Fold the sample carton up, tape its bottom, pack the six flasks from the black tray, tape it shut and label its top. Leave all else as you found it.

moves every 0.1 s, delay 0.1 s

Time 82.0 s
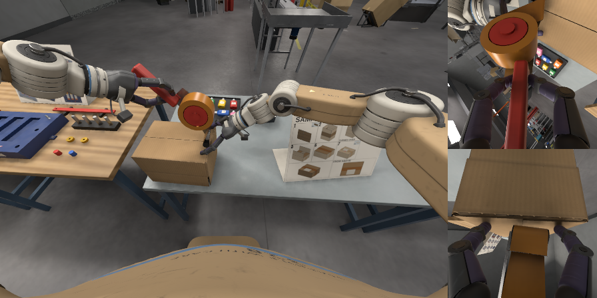C552 R483608343425565508490500400104t500440646i500561646e579548304 L458565346560558555427568508015t500515645i500483647e373521274 E500552

L498500499502500518500
L498501499502500519500t500472486i500542469
L498501499501500519500t500470485i500540472
L499500499501499515500i500538474e522478510
Lt500467483i500537476
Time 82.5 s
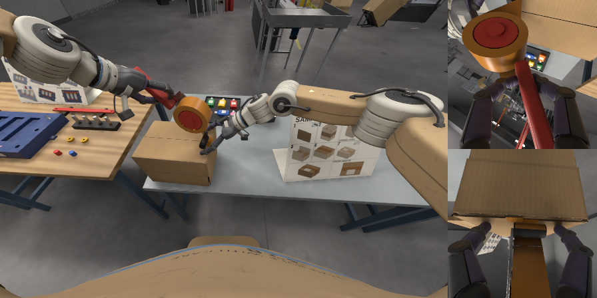C552 R483608344425565508490500400104t500440646i500561646e579548304 L456566346541572557410543510016t500520647i500488643e381512279 E500552

L499502499500500504500
hold
L499502499
L495502500500499502500
L487503502501497502500
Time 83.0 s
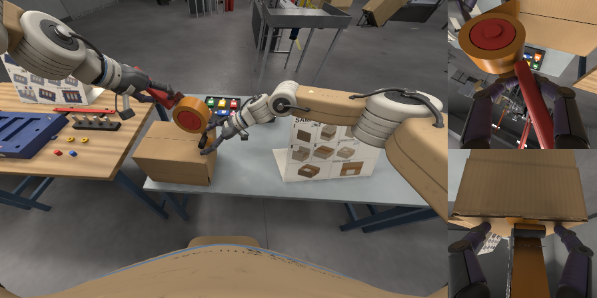C552 R483608344425565508490500400104t500440646i500561646e579549304 L456566346537573557408538510016t500520648i500487643e384509280 E500552

L481503503502496502500t500466482i500536478
L478503503502496502500
L477503504501497502500
L475503504500498501500
L474503504500498502500
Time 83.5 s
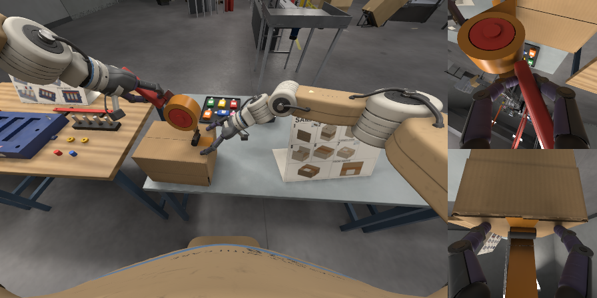C552 R483608344425565508490500400104t500440646i500561646e579549304 L447566349535571561408540505016t500520648i500487643e378513276 E500552

L474503503500498502500
L480503502
hold
Lt500466481i500536479
hold
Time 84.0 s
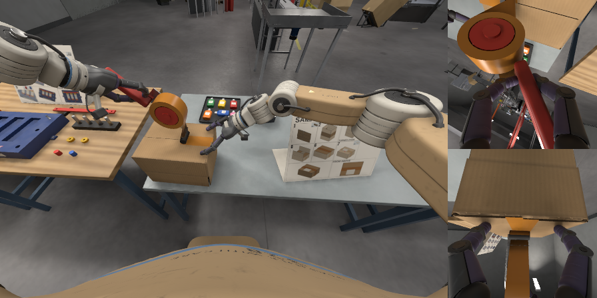C552 R483608344425565508490500400104t500440646i500561646e579549304 L436567350535571562409541504016t500520648i500487643e372517271 E500552

L500502499
L494502500i500535480
L484503500500499502500
L477503501
L474503501500500502500e494502490
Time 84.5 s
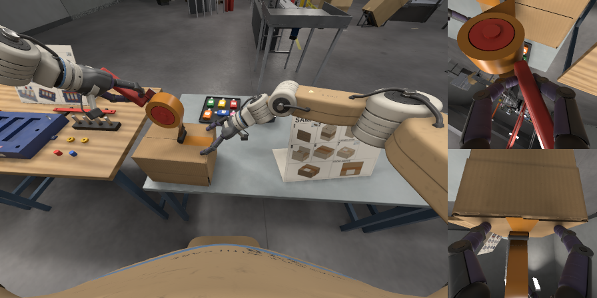C552 R483608344425565508490500400104t500440646i500561646e579549304 L432567351535570562409542503016t500520647i500487643e370518269 E500552

L474503501499500502500t500465480i500535481e494502490
L474503501
L473503502500499502500
L474503502
L474503501500500502500
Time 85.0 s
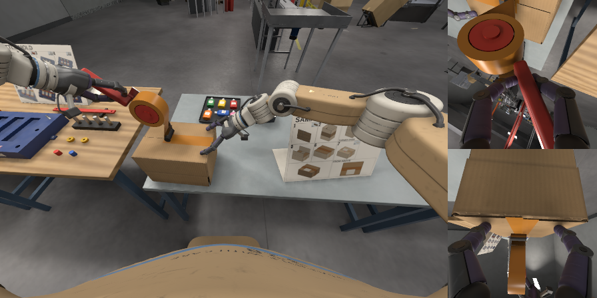C552 R483608344425565508490500400104t500440646i500561646e579548305 L417568352536570562410544503016t500520647i500486643e365522261 E500552

L474503501500500502500
L474502502500499502500
L474502502500499502500
L474503501
L474503501500500502500
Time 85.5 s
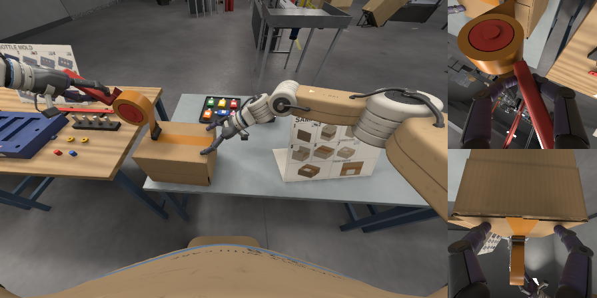C552 R483608344425565508490500400104t500440646i500561646e579548304 L403569353537569562411546502017t500519647i500486643e363526257 E500552

L480502501
L490502500
Lt500465479i500535482
hold
hold
